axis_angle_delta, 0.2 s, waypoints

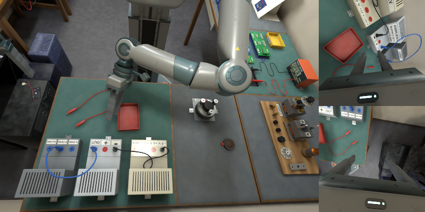R 422 -473 233, 0 0 -100, 0 -100 0, 128. L 511 -141 117, 59 -24 -77, 72 -28 64, 44. Base. Camera 757 -42 722, -43 13 -89, 1 99 14

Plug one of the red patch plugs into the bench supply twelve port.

right position: 0.0 0.0 0.0; rotation: -0.35 -0.93 -0.04 0.1
left position: -2.0 -6.4 -0.3; rotation: -0.68 0.42 0.60 25.9
base: 0.0 -0.1 0.0
